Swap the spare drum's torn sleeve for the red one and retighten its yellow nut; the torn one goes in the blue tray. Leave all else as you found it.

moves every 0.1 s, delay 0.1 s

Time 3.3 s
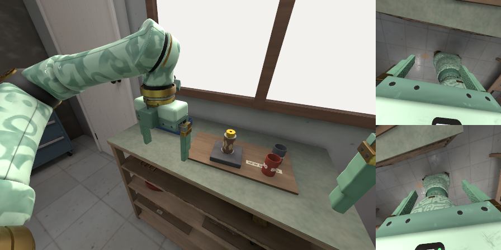C530 R556543267500600500585500448110e608503218 L485557317501600500585499447110e414521324 E532530

hold
B501500500
L500499499 B503501500
R500500500 B506502501
B508503501
B511504501
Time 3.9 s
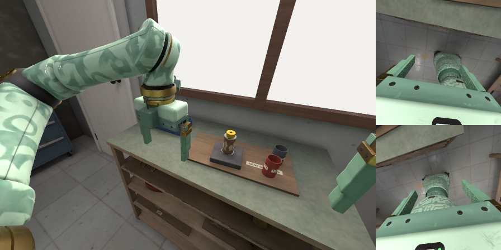C530 R556543267500600500585500448110e608503218 L485557317501600500585499447110e414521323 E532530

B514505501
B516506502
B518507502
L499500500 B521507502
B522508502
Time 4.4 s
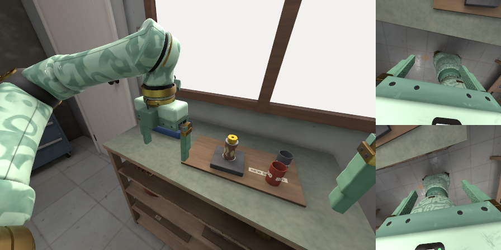C530 R556543267500600500585500448110e608503217 L485557317501600500585499447110e414521323 E532530

B523508502
R499499499 B523508502
B524509503
B524509503
B524508502
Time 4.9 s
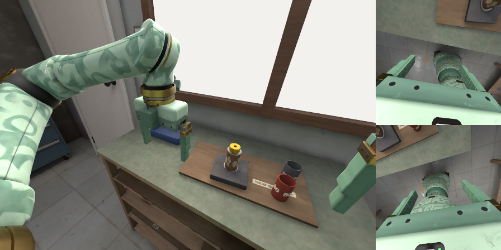C530 R556543267500600500585500448110e607503217 L485557318501600500585499447110e414521322 E532530

B523508502
B522508502
B521507502
B519507502
B517506502
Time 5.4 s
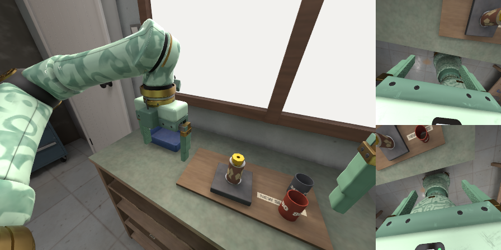C530 R556543266500600500585500448110e608503217 L485557317501600500585499447110e414521322 E532530

B514505502
B512504501
B509503501
B506502501
B503502500
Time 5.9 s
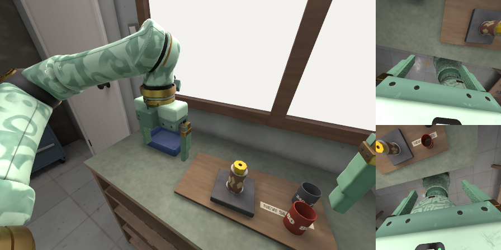C530 R556543266500600500585500448110e608503218 L485557317501600500585499447110e414521323 E532530

hold
hold
hold
E498501
E481508
E453519
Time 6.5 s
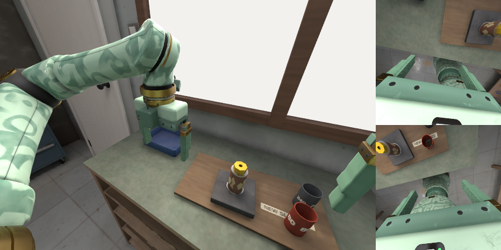C530 R556543267500600500586500448110e608503219 L484557317501600500585499447110e414521323 E532530

E424531
E410538
E416535
E443524
hold
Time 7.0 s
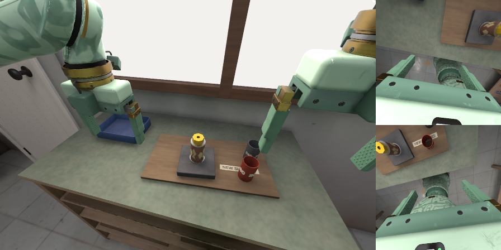C539 R537539287500600500599500484110e603500262 L452553307501600500599499483110e384518285 E510539

hold
hold
hold
hold
hold
R498501502500512500460 L497499504500500500460
